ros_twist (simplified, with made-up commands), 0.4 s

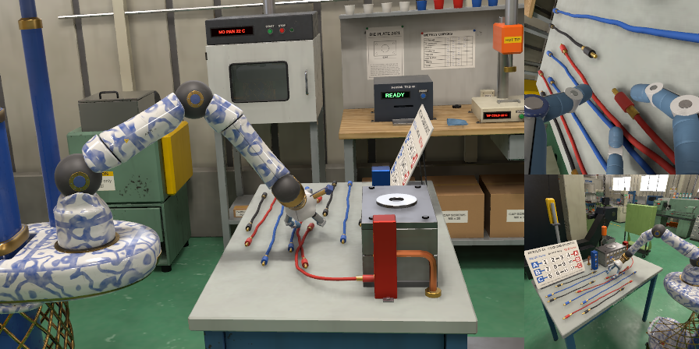R 620 302 889, 24 78 -57, -17 -55 -82, 56, tips 0 -32 147, 27 16 147, -35 27 148. Base. Camera 603 -1600 1525, -6 96 -26, 100 4 -6

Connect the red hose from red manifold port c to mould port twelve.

twist: {linear: {x: 0.003, y: 0.001, z: 0.007}, angular: {x: -0.63, y: 0.21, z: -0.03}}
gripper: {position: 0.048}
thumb: {thumb_x: 0.000, thumb_y: 0.000, thumb_z: 0.000}
index: {index_x: 0.000, index_y: 0.000, index_z: 0.000}
middle: {middle_x: 0.008, middle_y: -0.014, middle_z: -0.002}
cmd_vel: {linear: {x: 0.000, y: 0.000}, angular: {z: 0.000}}
